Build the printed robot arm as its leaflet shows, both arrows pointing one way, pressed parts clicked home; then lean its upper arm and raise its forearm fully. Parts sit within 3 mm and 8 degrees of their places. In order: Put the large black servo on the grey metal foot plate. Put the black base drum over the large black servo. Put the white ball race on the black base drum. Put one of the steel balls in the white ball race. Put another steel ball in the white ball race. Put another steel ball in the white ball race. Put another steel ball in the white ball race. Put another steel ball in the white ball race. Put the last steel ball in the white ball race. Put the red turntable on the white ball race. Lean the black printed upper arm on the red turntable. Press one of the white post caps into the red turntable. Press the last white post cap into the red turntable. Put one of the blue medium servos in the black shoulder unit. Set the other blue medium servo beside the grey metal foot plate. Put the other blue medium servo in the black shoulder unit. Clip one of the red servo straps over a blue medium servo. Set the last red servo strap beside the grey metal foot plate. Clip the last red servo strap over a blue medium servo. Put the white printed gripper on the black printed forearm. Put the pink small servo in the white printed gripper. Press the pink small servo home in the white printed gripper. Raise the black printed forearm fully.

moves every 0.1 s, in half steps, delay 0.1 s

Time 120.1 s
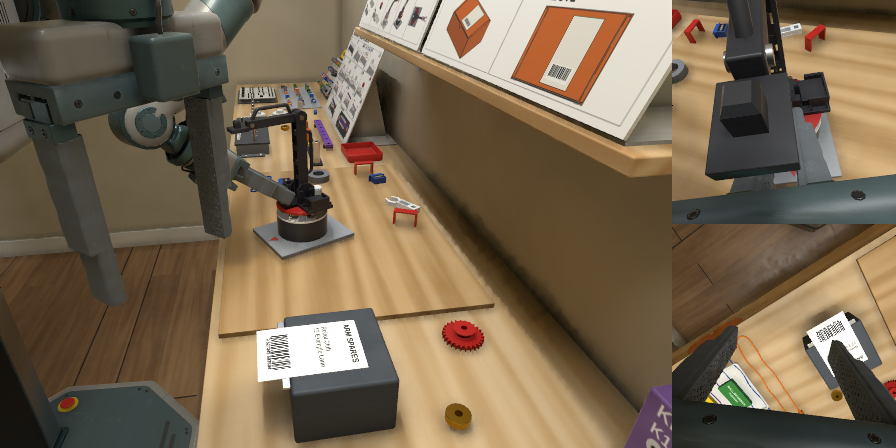C528 R470551327500600500550500587097e429501255 L480586433565562544556500417017e469486455

L500512503497500503500
L501514504497500505500
L501514504
L500512503
L500506503498500501500
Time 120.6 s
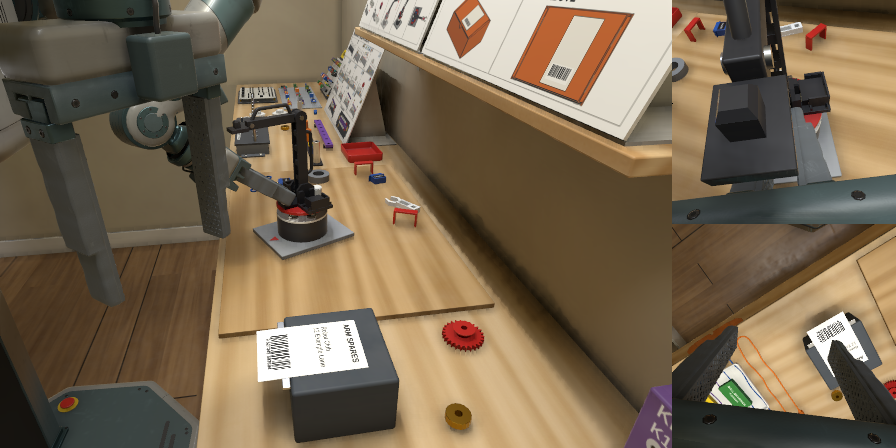C528 R469551327500600500550500587097e429501255 L480586433565562544556500417017e469486456

L497498503502500499500
L496494501
L496492501
L496490501
L496490501500500497500
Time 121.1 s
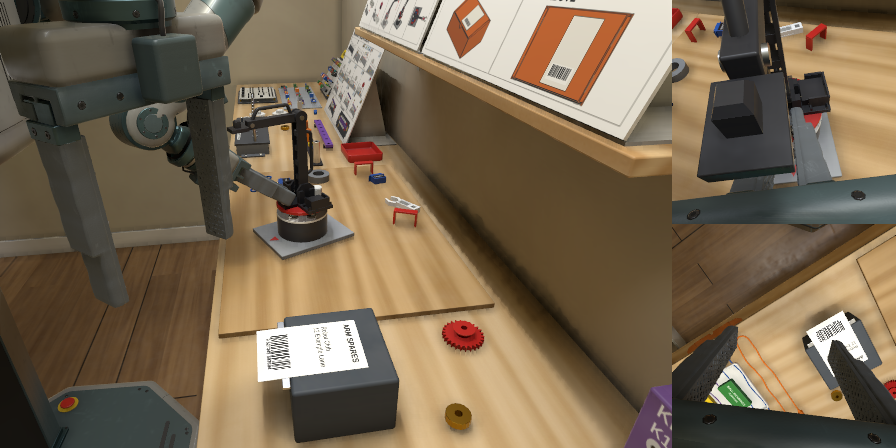C528 R470551327500600500550500587097e429501255 L480586433565562545556501417017e469486456

hold
hold
hold
L497492500502500499510
L497492500502500499507
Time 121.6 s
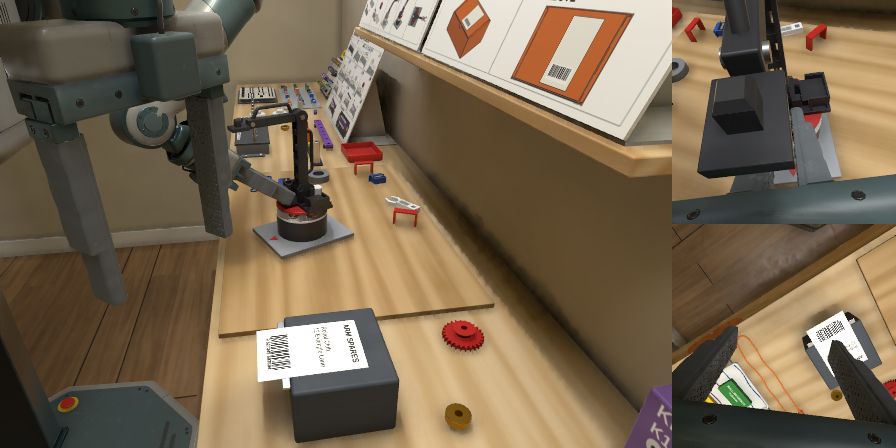C528 R470551327500600500550500587097e428501255 L480586433565562544556500417017e469486456

hold
hold
L490494498
L478482490
L463468479
